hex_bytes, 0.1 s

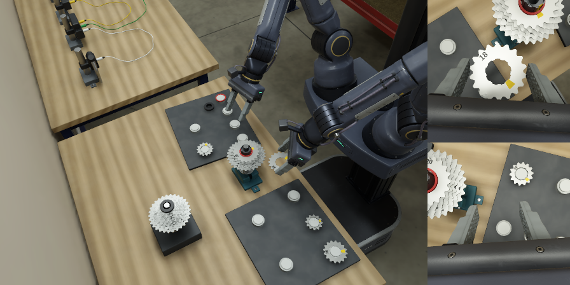R -5 936 859, -40 85 -35, -65 0 76, 53. L 124 939 661, -48 87 10, 20 0 98, 74. Base. Camera 1123, -6 78 62, 100 8 0

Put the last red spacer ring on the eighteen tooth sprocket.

7868CF8307798018C784690D8568427C67FD8646B2800800800
